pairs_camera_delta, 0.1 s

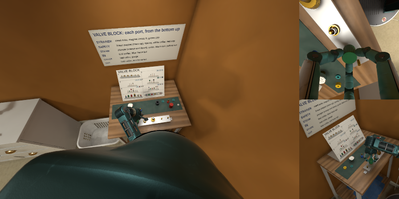R -104 169 800, 0 54 84, -82 49 -32, 31, tips 0 -23 151, 21 12 152, -20 12 152. Base. Head 20 57. Camera 844, 0 -54 -84

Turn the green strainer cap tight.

position x=-1 y=-1 z=-1 rotation rx=+0.0 ry=+4.4 rz=+6.7 grip=+2 thumb thumb_x=+0 thumb_y=-2 thumb_z=+0 index index_x=+1 index_y=+1 index_z=+0 middle middle_x=-1 middle_y=+1 middle_z=+0 | base forward=+0 left=+0 turn_left=+0.0
